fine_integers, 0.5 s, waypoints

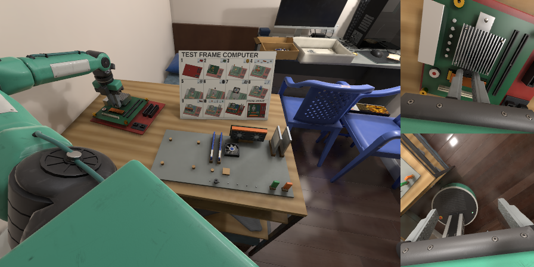R 441 -235 284, 0 0 -100, 0 -100 0, 110. L 370 792 59, 0 0 -100, 48 -88 0, 17. Base. Head 40 47. Camera 114 53 573, 52 44 -73, 64 -77 0
44131,-23525,28363,31412,-2,-35,11000,36952,79199,5871,-30395,-7816,-52,1693,0,0,0,6970,8218

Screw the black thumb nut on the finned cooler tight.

44144,-23578,28346,31423,1,-34,11000,37174,79033,5816,-27495,-15116,45,1693,9,-18,-7,6968,8218
